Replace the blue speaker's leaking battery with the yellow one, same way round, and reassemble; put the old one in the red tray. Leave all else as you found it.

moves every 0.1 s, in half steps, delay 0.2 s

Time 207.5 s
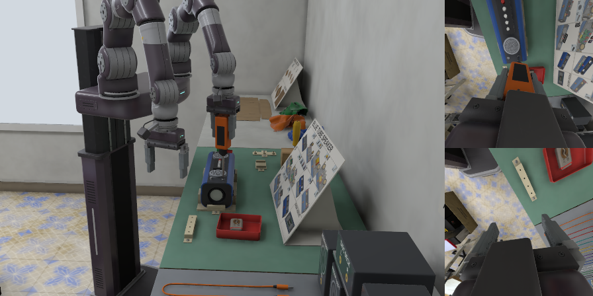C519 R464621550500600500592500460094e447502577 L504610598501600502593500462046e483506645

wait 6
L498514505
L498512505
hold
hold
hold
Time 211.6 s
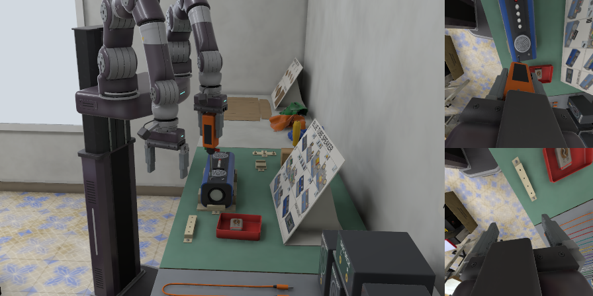C519 R465621550500600500592500460094e447502577 L494609599501600502592500460046e478503646

hold
L499512503
hold
hold
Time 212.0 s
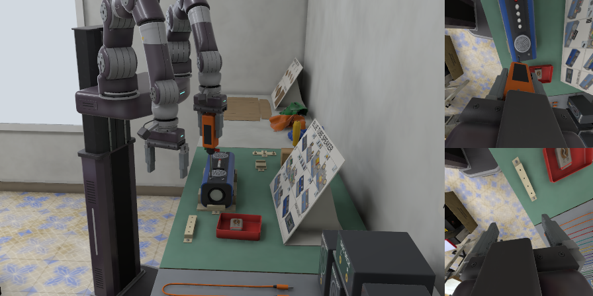C519 R465621550500600500592500460094e447502577 L494609599502600502592499460046e478503645

hold
hold
hold
hold
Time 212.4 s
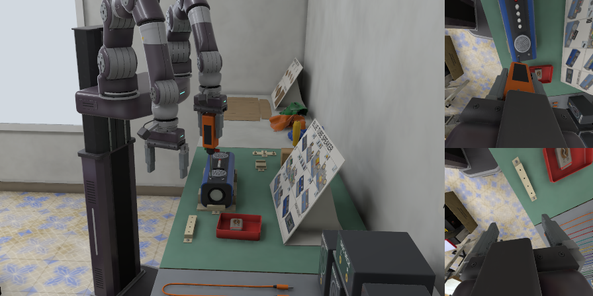C519 R465621550500600500592500460094e447502577 L494609599502600503592500460046e478503645

hold
L500512504
hold
hold
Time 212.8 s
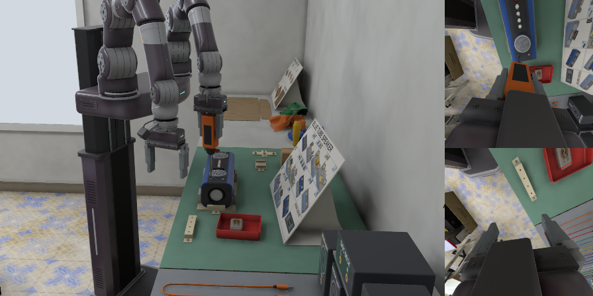C519 R465621550500600500592500460094e447502577 L494610599501600503592500460046e478503645

hold
hold
hold
hold
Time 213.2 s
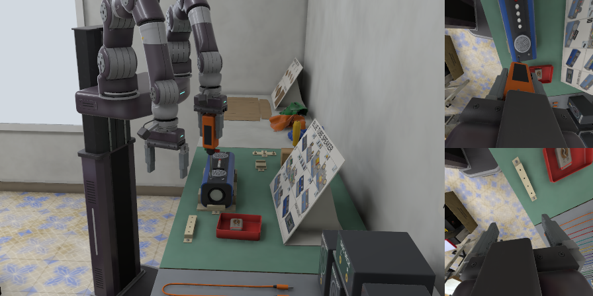C519 R465621550500600500592500460094e447502577 L494610599501600502592500460046e478503645

L497512504
hold
hold
hold
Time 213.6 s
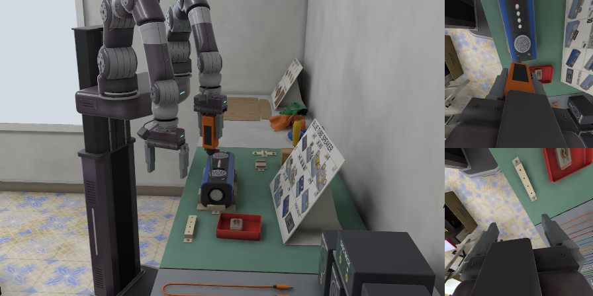C519 R465621550500600500592500460094e447502577 L494610599502600502592500460046e478503645

hold
L499512503
hold
hold
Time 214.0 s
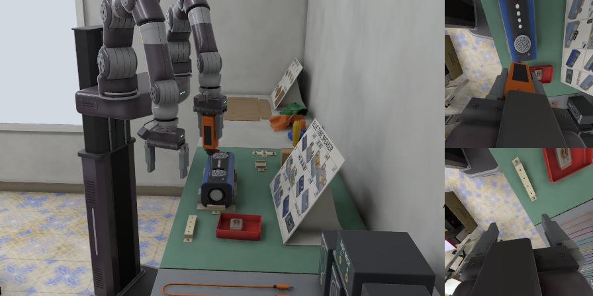C519 R465621550500600500592500460094e447502577 L494610599502600502592499461046e478503645

hold
hold
hold
hold
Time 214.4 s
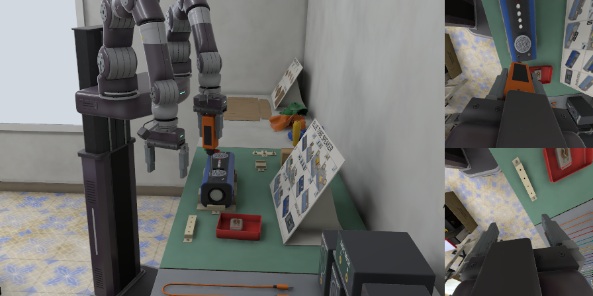C519 R464621550500600500592500460094e447502577 L494610599502600502592499462046e478503645

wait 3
L500510504
hold
hold
L499508503500498500500
L499506503500492500500
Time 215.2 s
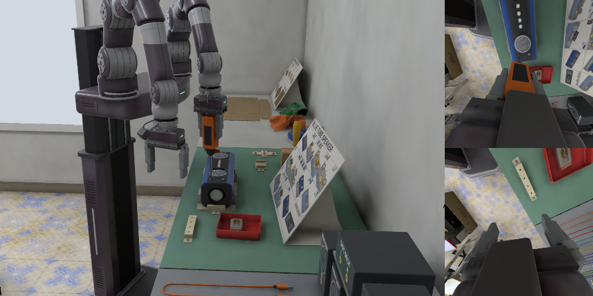C519 R464621550500600500592500460094e447502577 L494610599501600502592500461046e478504645

L500502504500490500500
L498500505498490501500
L498488505
L498474505
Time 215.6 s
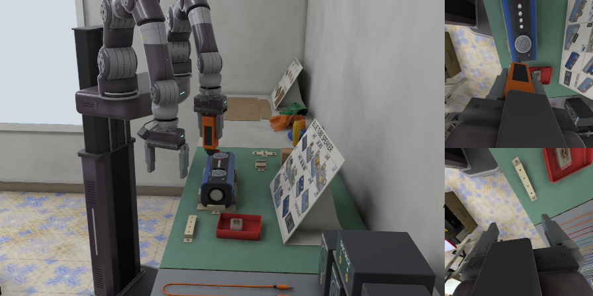C519 R465621550500600500592500460094e447502577 L494610599501600503594500465046e478504645

L498460513
L498458526
L501472564500502500500
L505488596500504500500
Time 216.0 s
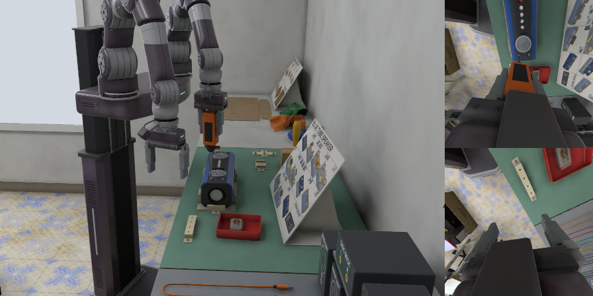C519 R465621550500600500592500460094e447502577 L494606599501600502595500468046e477500648

L505496616500504500500
L505496621502504499500
L503498622503504501500
L503498622503504501500
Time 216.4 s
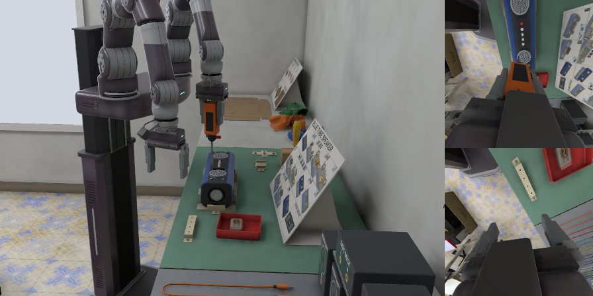C519 R465621550500600500592500460094e447502577 L495603616501600501594499466046e477492658

L505498621503504501500
L505498621502506499500
L503498617
L503500608502504499500
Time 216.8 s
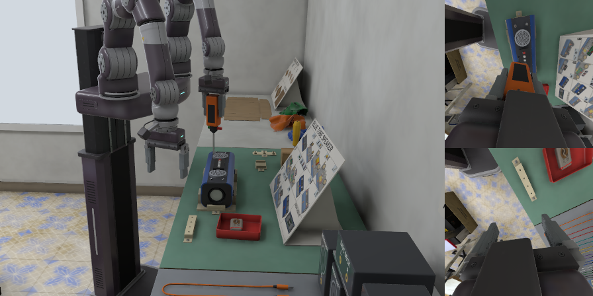C519 R465621550500600500592500460094e447502577 L496603640501600501593500463046e477485671

L501510577
L500518546
L499514519
hold
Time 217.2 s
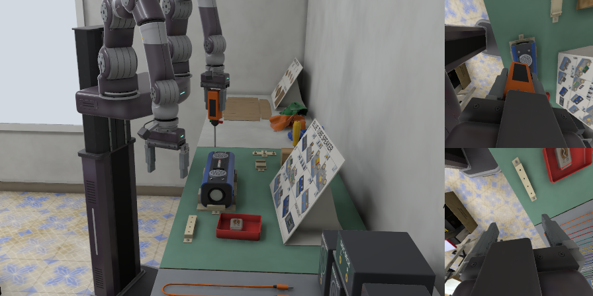C519 R465621550500600500592500460094e447502577 L497603661501600501592499460046e478482682

hold
L499496503500502500500
hold
L499498503500500500500
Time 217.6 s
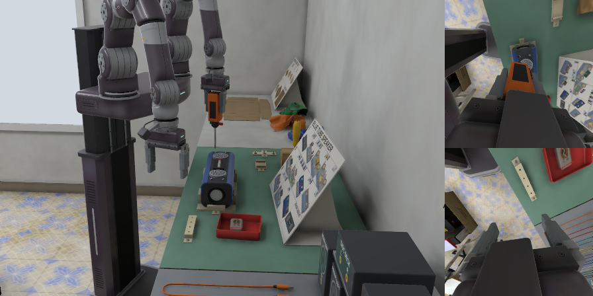C519 R465621550500600500592500460094e447502577 L497606663501600502592500460046e479483681

hold
hold
L502500495
L504502491
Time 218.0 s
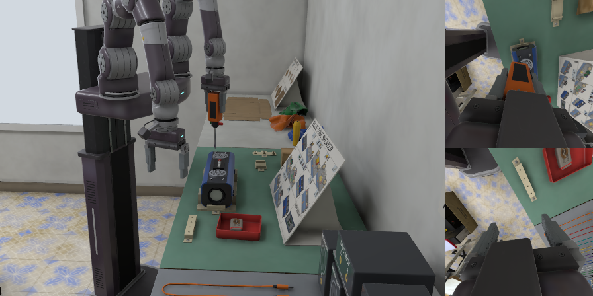C519 R465621550500600500592500460094e447502577 L498606663501600502592500460046e479483681

L503508494
L501512497
L498512501
L499510503
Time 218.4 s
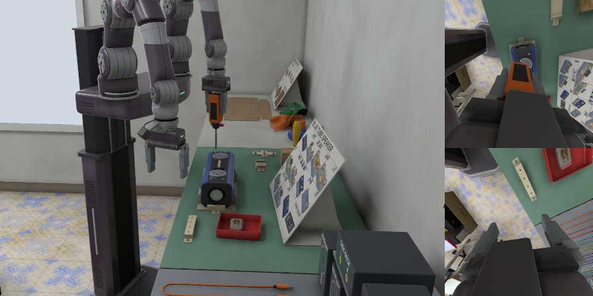C519 R465621550500600500592500460094e447502577 L498607662501600502592500460046e481484679

L499506503
hold
hold
hold
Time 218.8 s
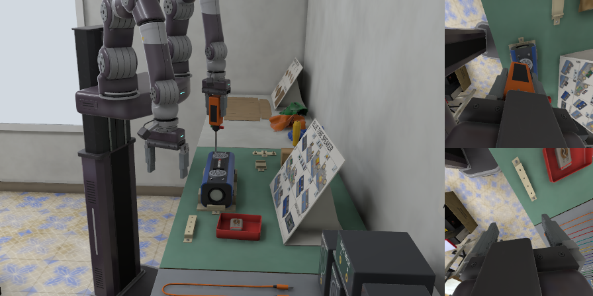C519 R465621550500600500592500460094e447502577 L498609662501600502592500460046e482485678

hold
hold
L499506503
L499508503
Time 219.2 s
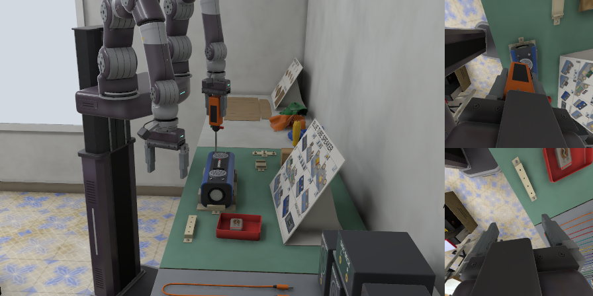C519 R465621550500600500592500460094e447502577 L498609662501600502592500460046e482485678

hold
hold
hold
hold
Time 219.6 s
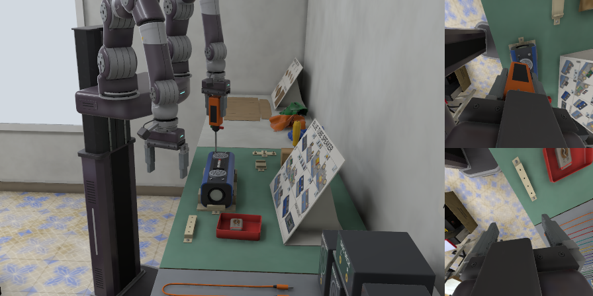C519 R464621550500600500592500460094e447502577 L498609661501600502592500460046e482485678

hold
L500508504
hold
hold
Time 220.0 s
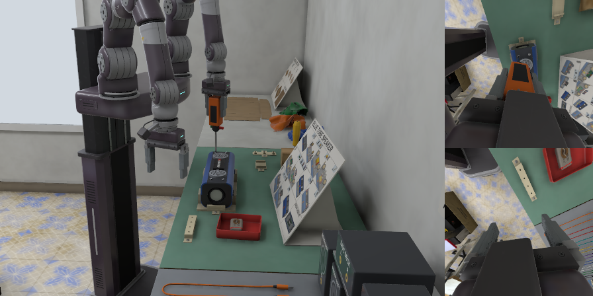C519 R465621550500600500592500460094e447502577 L498609661501600502592500460046e482485677

hold
hold
hold
hold
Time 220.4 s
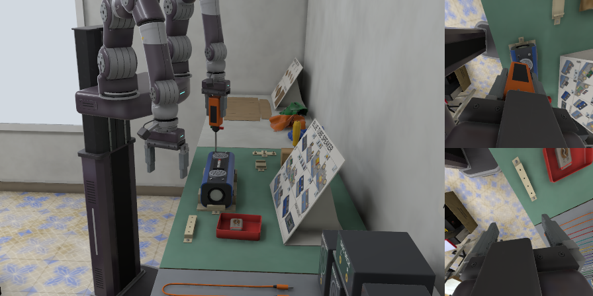C519 R465621550500600500592500460094e447502577 L498609662501600502592500460046e483486677

L500508504
hold
hold
hold
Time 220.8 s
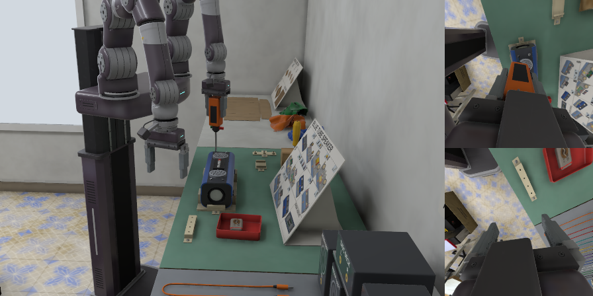C519 R465621550500600500592500460094e447502577 L498609662501600502592500460046e483486677

hold
L499508503
hold
hold
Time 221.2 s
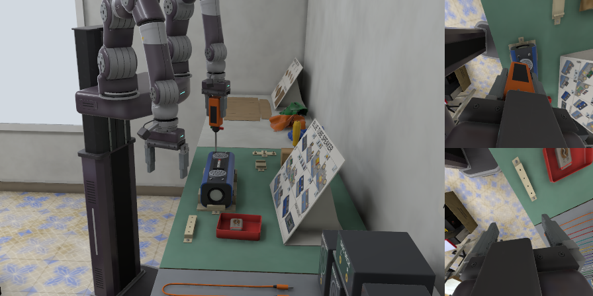C519 R465621550500600500592500460094e447502577 L498610662501600502592500460046e483486677

hold
hold
hold
hold
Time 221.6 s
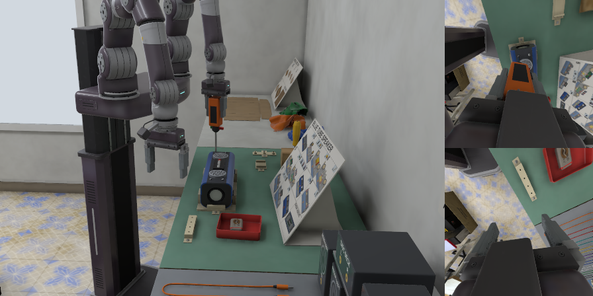C519 R464621550500600500592500460094e447502577 L498610662501600502592499462047e483486677

L501504502500498500500
L501502502500490500500
L502500504500486500500
L500496504499486498500
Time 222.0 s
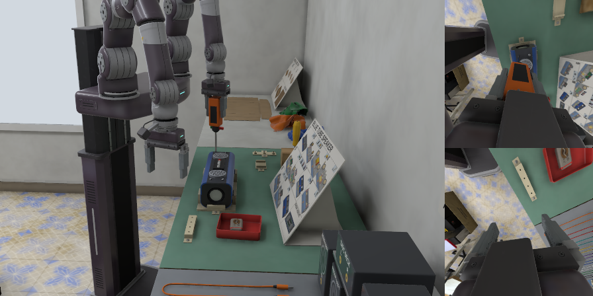C519 R464621550500600500592500460094e447502577 L498610662501600502593500463047e483486677

L500484504499492498500
L502474504
L509472504502502499500
L518478504500506500500
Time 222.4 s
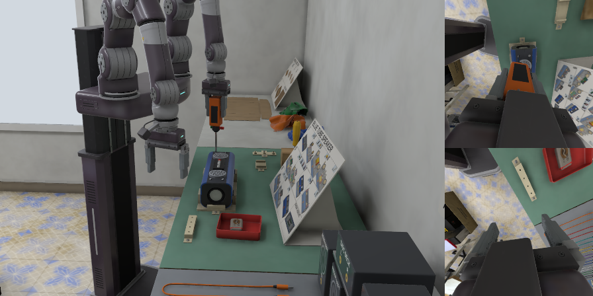C519 R465621550500600500592500460094e447502577 L498609662501600502596500471046e482485678

L532488505500510500500
L543496508500514500500
L541500507500514500500
L529500507500510500500
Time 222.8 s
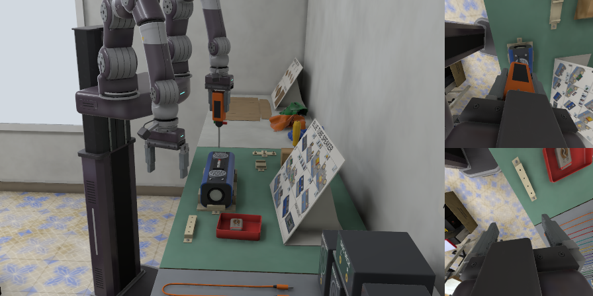C519 R465621550500600500592500460094e447502577 L502605662501600502594500467046e481483681

L515498503501504497500
hold
hold
hold
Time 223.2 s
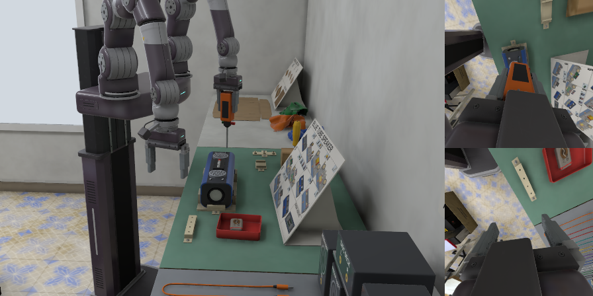C519 R465621550500600500592500460094e447502577 L509605663501600502592500460046e485484681

hold
hold
hold
L494502494498500501500
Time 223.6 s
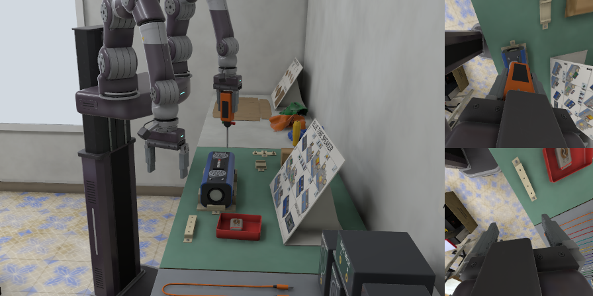C519 R465621550500600500592500460094e447502577 L509605663502600502592499460046e485484681

L493508488
L494514489
L496514497
L498514501
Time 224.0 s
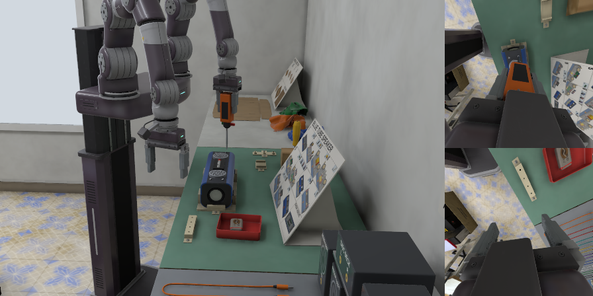C519 R465621550500600500592500460094e447502577 L508606661501600502592500460046e486485680

L499510503
L499506503498500501500
hold
hold
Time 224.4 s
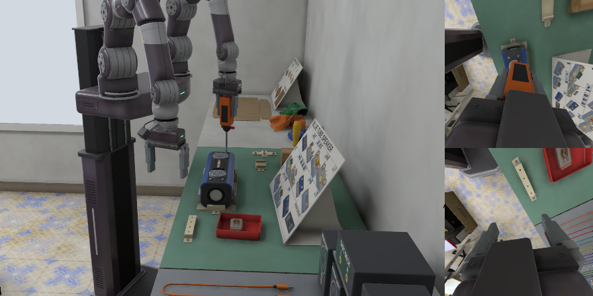C519 R465621550500600500592500460094e447502577 L508609661501600502592500460046e487487678

L498506501
hold
hold
hold
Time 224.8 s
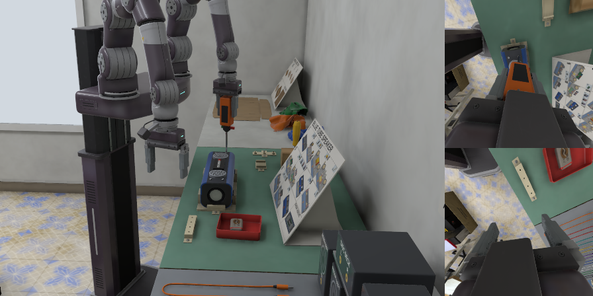C519 R465621550500600500592500460094e447502577 L508609661501600502592500460046e488487678

L499508503
hold
L498508501
hold
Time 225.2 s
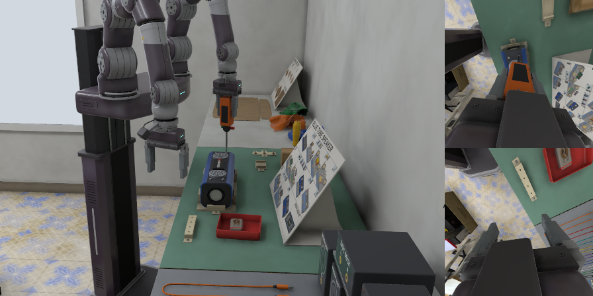C519 R465621550500600500592500460094e447502577 L508609661501600502592500460046e488487678

hold
L499508503
hold
hold
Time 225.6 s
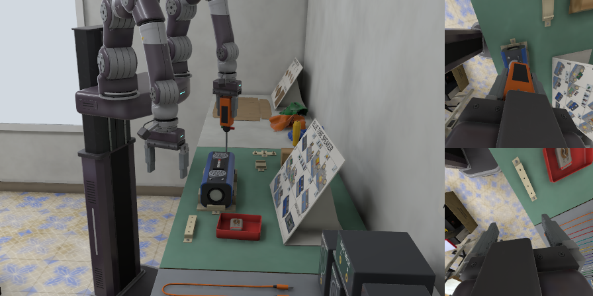C519 R465621550500600500592500460094e447502577 L508609661501600502592500460046e488487678

L498508501
hold
hold
L499508503
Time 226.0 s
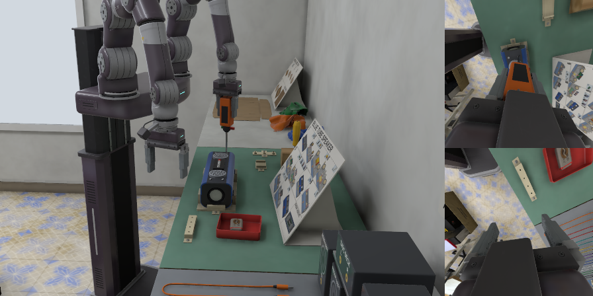C519 R465621550500600500592500460094e447502577 L508609661501600502592500460046e488487678

hold
hold
L498508501
hold
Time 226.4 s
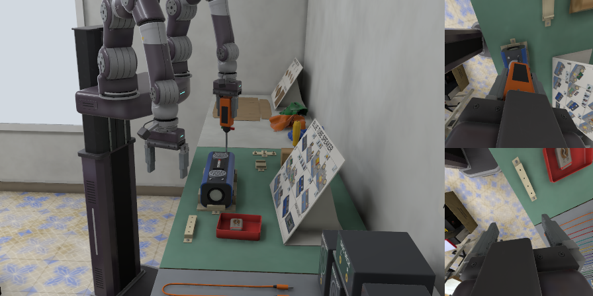C519 R465621550500600500592500460094e447502577 L508610661501600502592500460046e488487678

L498510501
hold
L499508503
hold
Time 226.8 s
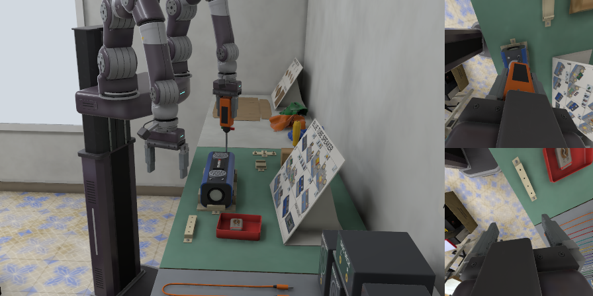C519 R465621550500600500592500460094e447502577 L508610661501600502592500461046e488487678

hold
hold
L499510503
hold
